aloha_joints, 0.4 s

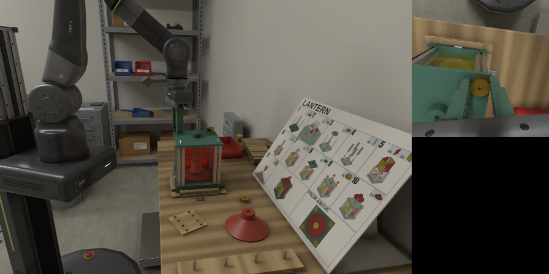R joints -22 22 107 0 51 165, 422 74 168, 1 0 -100, -60 80 0, 24. Torso joints 479. Base. Camera 688 -660 406, -22 92 -32, 97 24 3
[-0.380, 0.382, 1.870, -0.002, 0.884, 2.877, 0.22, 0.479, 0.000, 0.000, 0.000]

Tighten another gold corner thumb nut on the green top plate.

[-0.383, 0.382, 1.871, -0.002, 0.884, 2.924, 0.36, 0.479, 0.000, 0.000, 0.000]
